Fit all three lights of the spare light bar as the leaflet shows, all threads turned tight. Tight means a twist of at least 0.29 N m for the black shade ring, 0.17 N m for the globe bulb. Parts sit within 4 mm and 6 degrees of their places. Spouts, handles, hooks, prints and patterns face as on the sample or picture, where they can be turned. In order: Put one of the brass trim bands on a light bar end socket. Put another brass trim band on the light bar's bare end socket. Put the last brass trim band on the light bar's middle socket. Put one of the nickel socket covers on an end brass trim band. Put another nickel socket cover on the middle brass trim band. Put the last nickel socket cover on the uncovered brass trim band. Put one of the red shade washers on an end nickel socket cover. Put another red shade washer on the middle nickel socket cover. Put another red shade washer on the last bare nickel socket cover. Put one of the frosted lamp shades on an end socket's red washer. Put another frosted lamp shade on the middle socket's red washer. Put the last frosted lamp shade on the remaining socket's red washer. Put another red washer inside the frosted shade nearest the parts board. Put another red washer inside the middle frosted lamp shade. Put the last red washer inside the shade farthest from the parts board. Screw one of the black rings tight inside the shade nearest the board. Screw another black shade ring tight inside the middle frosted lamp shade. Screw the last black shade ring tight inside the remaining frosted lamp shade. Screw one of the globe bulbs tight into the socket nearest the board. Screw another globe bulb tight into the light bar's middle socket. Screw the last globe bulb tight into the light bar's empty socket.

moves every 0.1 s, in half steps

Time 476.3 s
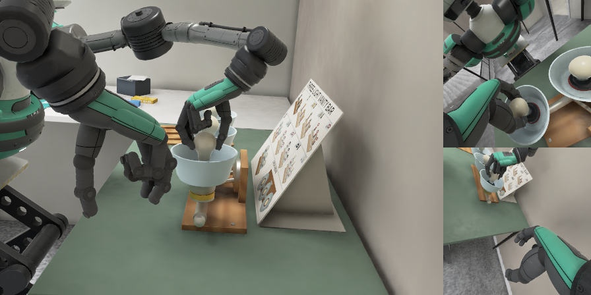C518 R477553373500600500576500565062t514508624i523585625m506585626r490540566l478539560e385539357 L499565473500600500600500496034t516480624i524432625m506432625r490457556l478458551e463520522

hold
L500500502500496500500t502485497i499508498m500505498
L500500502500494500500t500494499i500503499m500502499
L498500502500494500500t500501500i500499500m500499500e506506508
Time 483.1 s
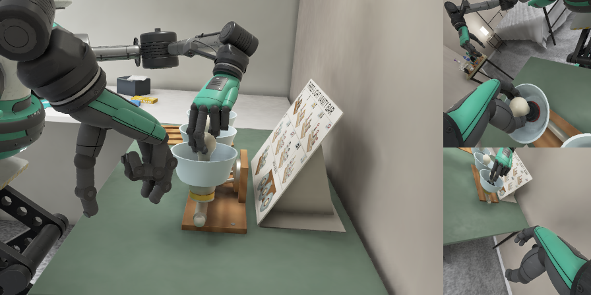C518 R477553373500600500576500565062t514508624i523585625m506585626r490540566l478539560e385539357 L499566473501600500551499586034t514479624i524430626m505431625r490457556l478458551e466534557

L494500498500608502500e513486383
L494500500500606502500
L494500500502586502500
L494500500502562502500e493482426
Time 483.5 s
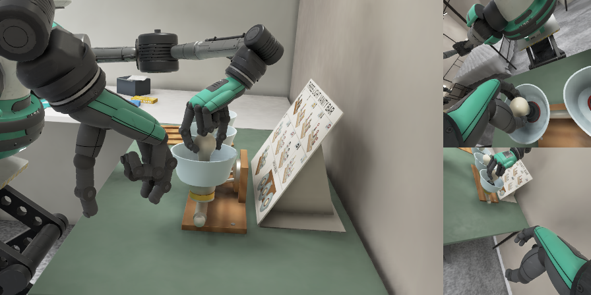C518 R477554373500600500576500565062t514508624i523585625m506585626r490540566l478539560e385539357 L499566472501600499595500533034t516480624i524430626m505432625r490457556l478458551e467533535

L494502502502548502500e488462446
L494502502502544502500t502483496m501505498e482442447
L496500502502540500500e478432443
L498500502502526500500e480454459
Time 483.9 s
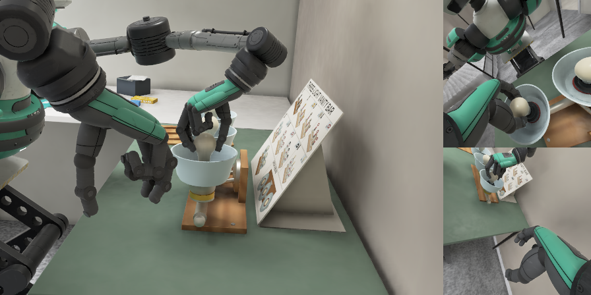C518 R477553373500600500576500565062t514508624i523585625m506585626r490540566l478539560e385539357 L499566472500600500600500501034t516480624i524431626m506432625r490457556l478458551e464523525

hold
hold
hold
Lt501486497i498507498m500504499
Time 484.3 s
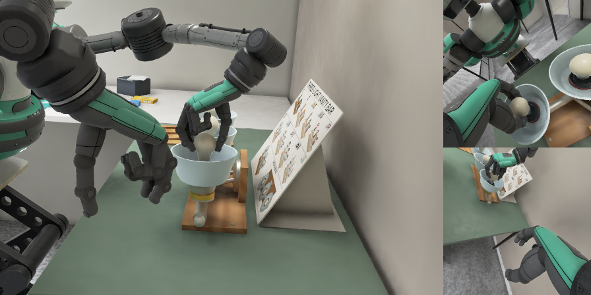C518 R477553373500600500576500565062t514508624i523585625m506585626r490540566l478539560e385539357 L499566472500600500600500496034t516480624i524431626m506432625r490457556l478458551e463521522

L498500502500494502500t501495499i499503499m500501499
L498500502500492502500t500501500i501500500m500499500
L498500502500492500500i501499500m500499500e502502512
L498500502500488500500t501501500i500498500m500498500e505506518
